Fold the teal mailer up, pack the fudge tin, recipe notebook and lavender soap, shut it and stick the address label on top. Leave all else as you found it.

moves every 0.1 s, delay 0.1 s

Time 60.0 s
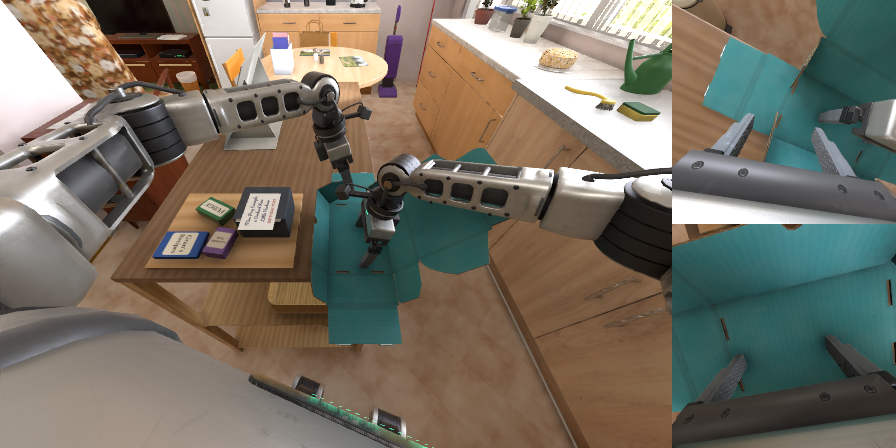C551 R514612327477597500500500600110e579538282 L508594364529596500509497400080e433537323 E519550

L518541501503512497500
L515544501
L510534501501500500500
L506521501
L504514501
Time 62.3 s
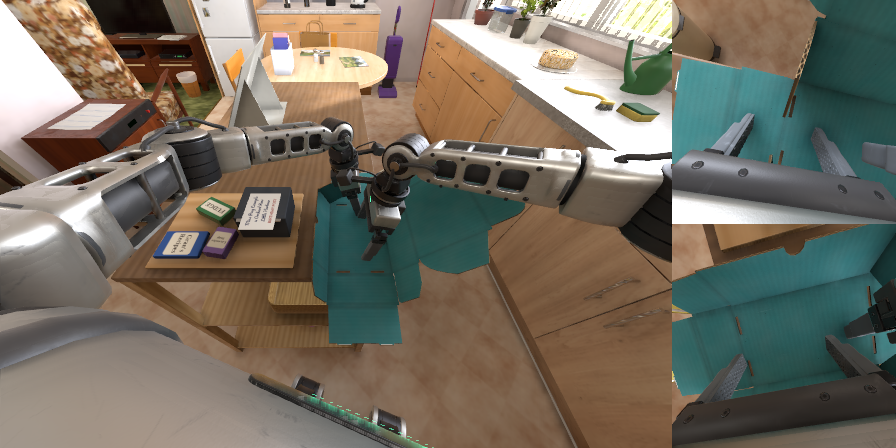C551 R515603327478598500500500600110e581533282 L516612364530595500498500400080e443546323 E519550

R483465476506479495460
R477466467509468491460
R474479462511460489460
R471491464511456489460
R469500469509455489469e466484509
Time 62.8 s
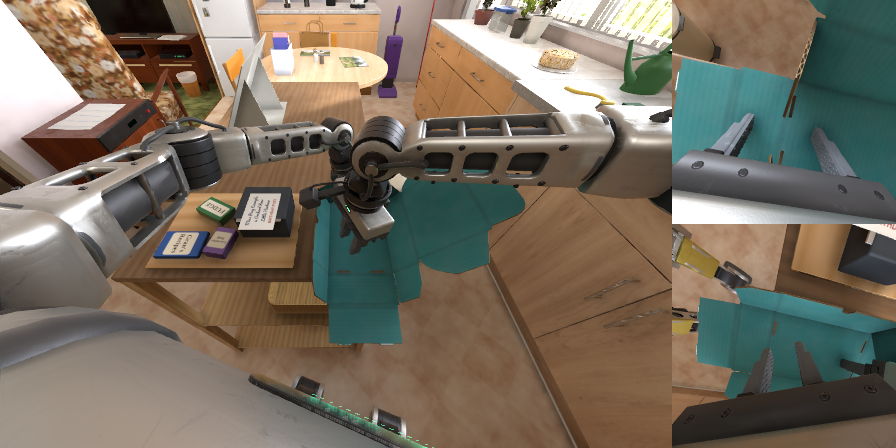C551 R502589309491599509442488581020e575521285 L516612364530595500498500400080e443547323 E519550

R466506473508455489500
R465510475507455489500
R465511476507455490500
R467514479506458491500
R480527492504474494500
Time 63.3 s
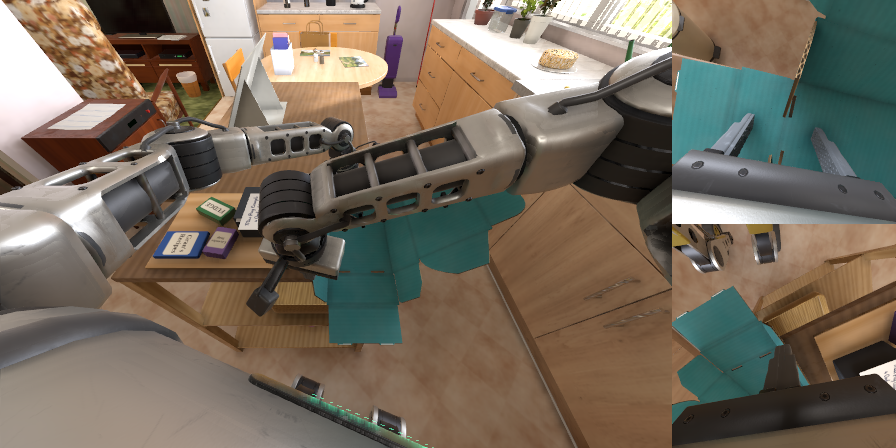C551 R483594295500598520400498509000e552517288 L516612364530595500498500400080e443547323 E519550

R497537504501491498500
R519523508500499500500
R534502507501500501500
R539492515502501501500
R535493525502501500500
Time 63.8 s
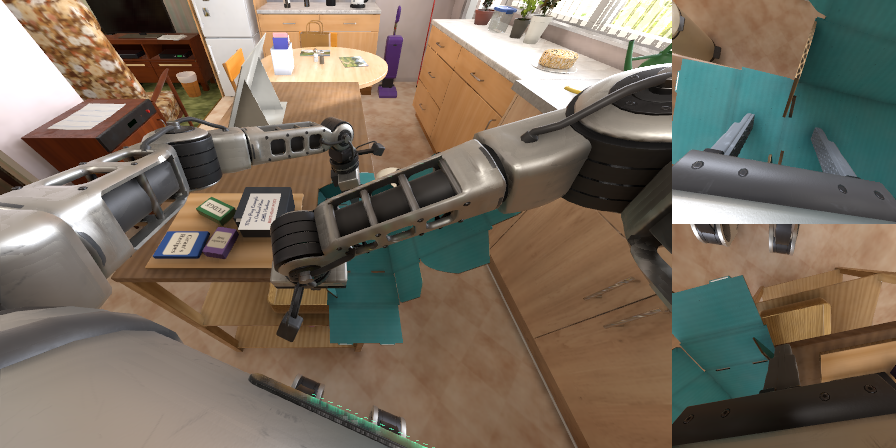C551 R493601299500597523400500501000e559519288 L516612364530595500498500400080e443547323 E519550

R526498534
R516504539
R505512538498500500500
R495517532497500500500
R490516522
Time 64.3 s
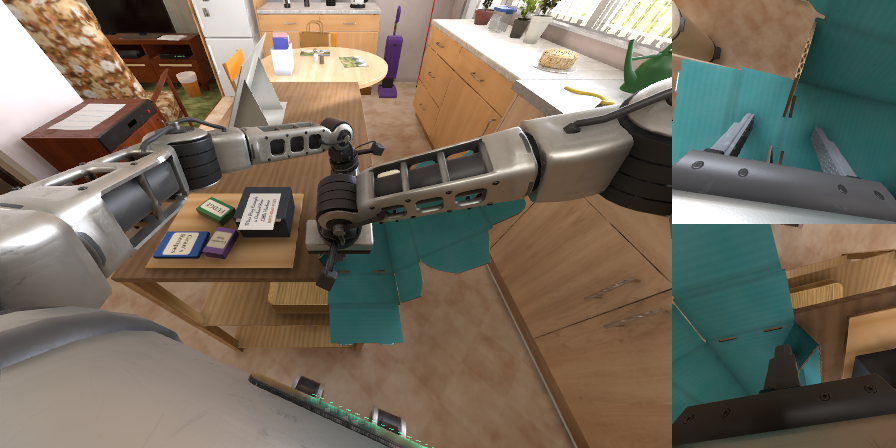C551 R499604316500598522400500501000e563522287 L516612364531595500499500400080e442547323 E519550

R491508512
R499489499
R508470489
R511460482502500500500
R513462478503500500500
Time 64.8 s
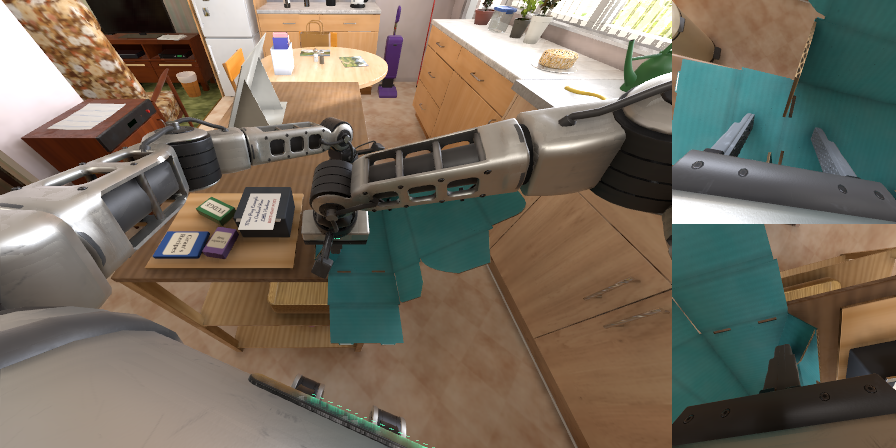C551 R500596314500597523400500501000e565517287 L516612364531595500499500400080e442547323 E519550

R527480477504500496500
R543499477506500492500
R551509476507499490500
R552511476507499490500
R551510477507499490500
